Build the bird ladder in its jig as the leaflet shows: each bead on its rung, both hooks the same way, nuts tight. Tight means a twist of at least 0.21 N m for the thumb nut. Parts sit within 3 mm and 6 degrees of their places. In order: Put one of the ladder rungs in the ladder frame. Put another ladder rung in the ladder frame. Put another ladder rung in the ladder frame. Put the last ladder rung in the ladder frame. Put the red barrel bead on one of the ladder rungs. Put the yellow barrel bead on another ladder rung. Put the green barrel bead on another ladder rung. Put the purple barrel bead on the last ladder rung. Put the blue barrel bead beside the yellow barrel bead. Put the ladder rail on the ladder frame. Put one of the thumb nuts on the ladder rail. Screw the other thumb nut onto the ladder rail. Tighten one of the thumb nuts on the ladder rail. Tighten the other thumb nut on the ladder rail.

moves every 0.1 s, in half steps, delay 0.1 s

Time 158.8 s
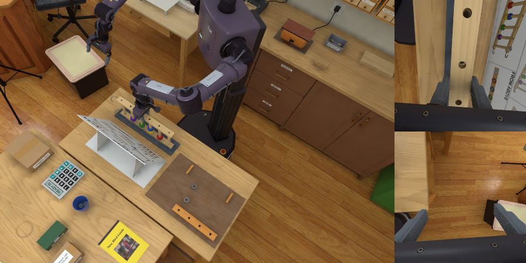C562 R390809520467594490417476551110e456724584 L461834442500600500443500418031e516732404

L504510500
L504510498
L502510498
hold
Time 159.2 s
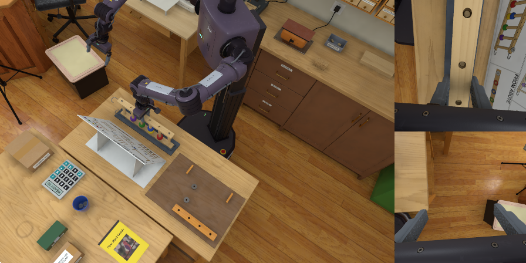C562 R390809520467594490417476551110e456724584 L461836442500600500443500418031e516733405

hold
hold
L504500500500500500512
hold
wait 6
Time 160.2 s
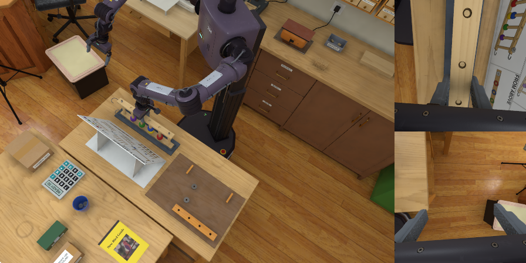C562 R390809520467594490417476551110e456724584 L461837442500600500443500418031e516734405

hold
hold
L502490500500500500503
L502474500
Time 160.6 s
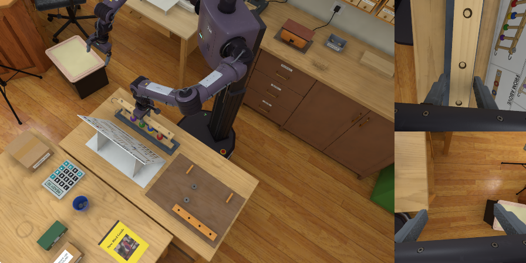C562 R390810520467594490417476551110e456724584 L461837442500600500443500418043e516734405

L506452496
L516432489498500502500
L537438473496500508500e539460465
L564464452494500512500
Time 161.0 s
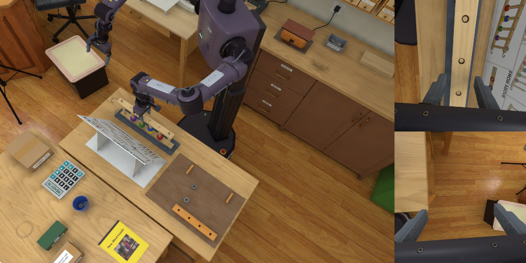C562 R390810520467594490417476551110e456724584 L463826440498600499442498418046e521726400

L582486439490500514497
L586496433487500516500
L586498435489500518500
L586496437489500516500
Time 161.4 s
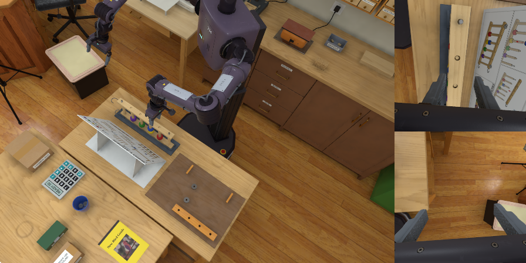C562 R390809520467594490417476551110e456724584 L477823429489599492443487419046e536725389

L584498437489500516500e619504466
L580502435492500514500e627506476
L577510429494500508500
L571520422
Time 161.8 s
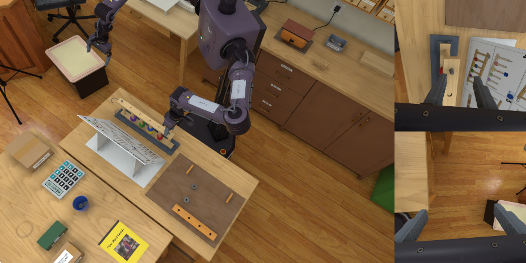C562 R390809519467594490417476551110e456724584 L495822414477596485446474420043e564726381

L563530420502500496500
L555538418506500490500
L547542416508500488500
L545544416508500486500
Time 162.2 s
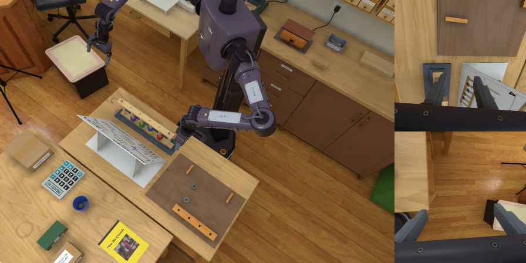C562 R391809519467594490417476551110e456724584 L509829397479597486445476420043e588730383

L547544418508500486500
L547544418508500486500
L547542418508500486500
L545542420508500486500
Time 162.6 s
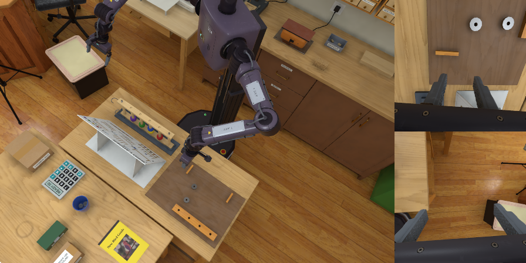C562 R390809519467594490417476551110e456724584 L520840375491599494443490419043e590731384

L541544425506500488500
L534546439506498490500
L525544459
L513538480500500496500
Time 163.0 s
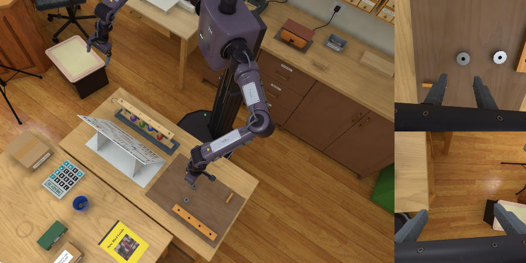C562 R391809519467594490417476551110e456724584 L528850361499600500443499418043e583733382

L506526494
hold
hold
hold
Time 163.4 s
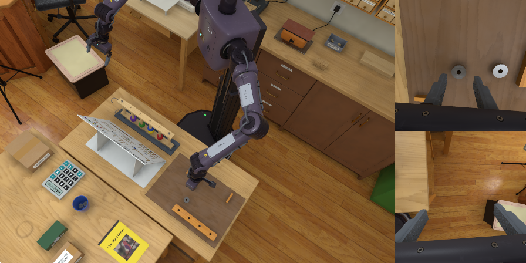C562 R390809519467594490417476551110e456724584 L529856358501600500443500418043e579734382

hold
hold
L500498506
hold
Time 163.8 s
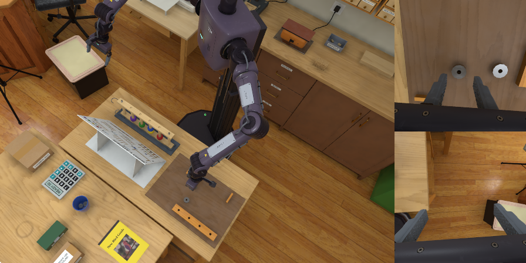C562 R391809519467594490417476551110e456724584 L529856358500600500443500418043e579734382

hold
hold
L502506502
L502520502
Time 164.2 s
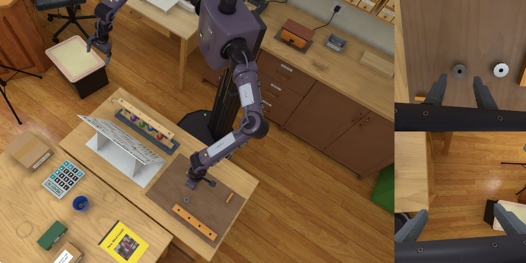C562 R391809519467594490417476551110e456724584 L529857358500600500443500418043e579735382

L504536502
L504544502
L504538502
L504524502
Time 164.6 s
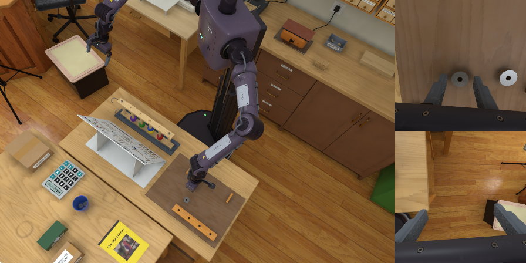C562 R390809519467594490417476551110e456724584 L530864358501600500443500418043e574737382

L502510502
hold
hold
L502498502500500500460
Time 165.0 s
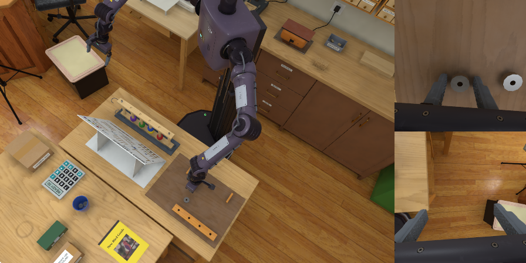C562 R391809519467594490417476551110e456724584 L530867358500600500443500418043e573739382

L502498502500500500460
L502498502500500500460
hold
L502498502500500500461
hold
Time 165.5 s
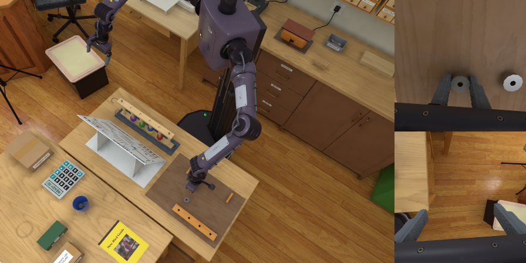C562 R390809519467594490417476551110e456724584 L530867358500600500443500418029e573739382

hold
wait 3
L500480502
L500460506500500502500
L493436518498500504500
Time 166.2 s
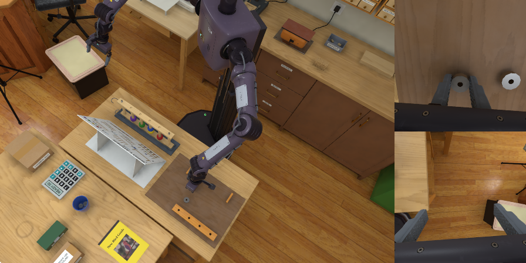C562 R390809519467594490417476551110e456724584 L530863358500600500443500418029e576737382

L487422536496500506500
L474424559494500508500
L463436579494500510500
L459440587492502512500
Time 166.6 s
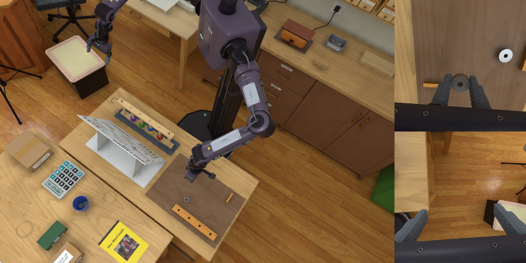C562 R391809519467594490417476551110e456724584 L526849368495600496443494418029e585733383

L457442587492502514500
L459442587492500514500
L459442587492500514500
L459440585492500514500
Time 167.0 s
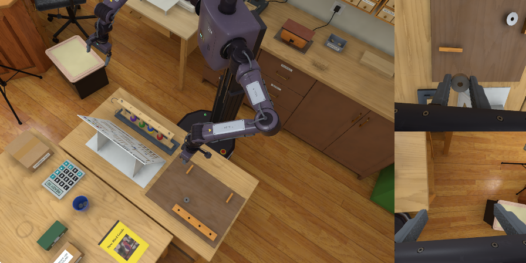C562 R390809519467594490417476551110e456724584 L515835389483598489444481420029e592732384

L461442587492500512500
L457444587494500512500
L449448584494500510500e421490483
L439460580e382488484
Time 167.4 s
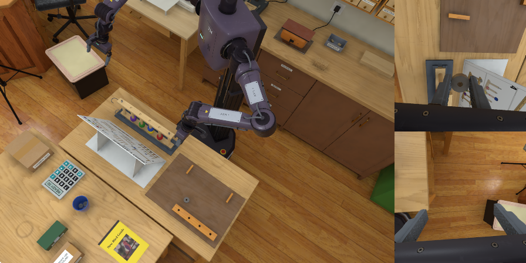C562 R391809519467594490417476551110e456724584 L505823407475595483446472421029e582731382

L429472578500500500500e358484493
L421484571504500496500
L416490567506500492500
L414496565506500490500
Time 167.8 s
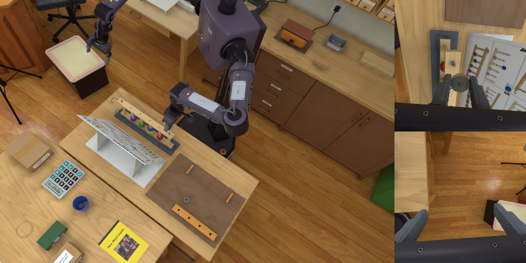C562 R390810519467594490417476551110e456724584 L487819423478596485445475420029e552728383

L414496565506500490500
L416496565506500492500e388486554
L414494565506500492500e394476564
L412492563506500492500e403484571
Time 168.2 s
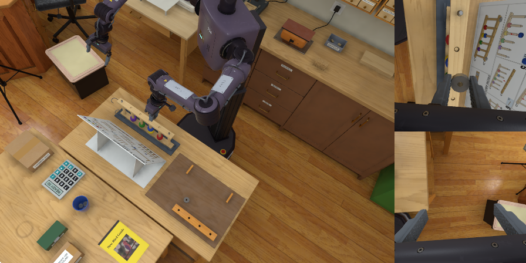C562 R390809520467594490417476551110e456724584 L468818437485598489444483419029e527725395

L414494563506500490500
L414496561506500492500
L416496561508500492500e425492591
L420496559508500492500e430488602
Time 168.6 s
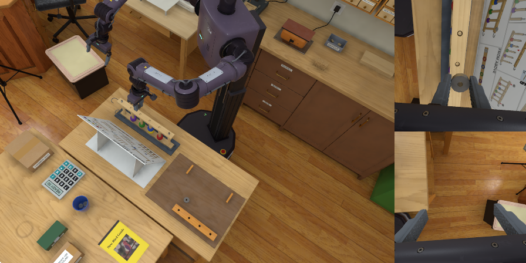C562 R390809520467594490417476551110e456724584 L448818451493600495443492418029e509724413

L424492553506500494500e440488606
L436496546504500494500e452502600
L445494538504500496500e463510595
L459500529502500496500e471520587
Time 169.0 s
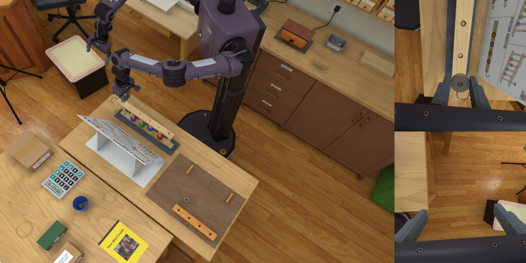C562 R390809520467594490417476551110e456724584 L434817461498600498442498418029e501723429

L471504521502500498500
L484510513
L492512506
L502510500500500500500
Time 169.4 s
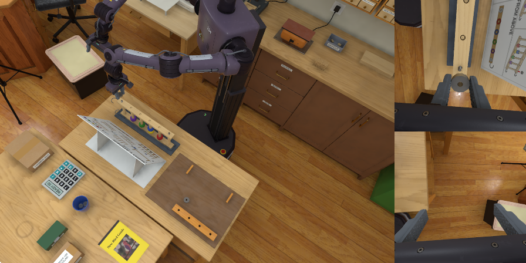C562 R390809520467594490417476551110e456724584 L427819465500600500442500418029e496726443

hold
L506498498
hold
hold
hold
